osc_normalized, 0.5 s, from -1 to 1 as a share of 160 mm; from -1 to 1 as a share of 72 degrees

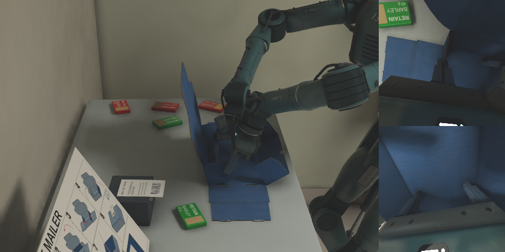R 485 40 15, 0 -2 -100, 100 -1 0, 99. L 518 175 58, 39 -2 -92, -5 -100 0, 3. Base. Camera 651 1466 850, -2 -89 -45, -100 3 -1

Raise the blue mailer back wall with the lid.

[0.000, 0.000, 0.000, 0.000, 0.000, 0.000, -0.81, -0.017, -0.002, -0.016, -0.002, -0.004, 0.001, 0.92, 0.000, 0.000, 0.000]
